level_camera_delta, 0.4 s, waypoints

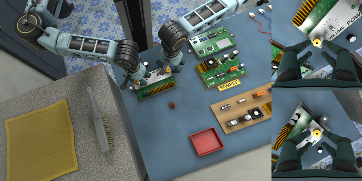R -77 605 270, 4 100 8, -89 0 46, 29, tips 18 -23 131, 19 23 131, -19 21 131, -19 -21 131. L 63 605 319, 4 100 8, -89 0 46, 27, tips 19 22 131, 19 -22 131, -19 -21 131, -19 21 131. Base. Camera 660, -14 93 33, 99 14 0

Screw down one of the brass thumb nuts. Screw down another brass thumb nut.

R482500499500379500501t500500500i500500500m500501500r500499500 L482501499500379500499t500500499i500500500m500499500r500501500 B500500500
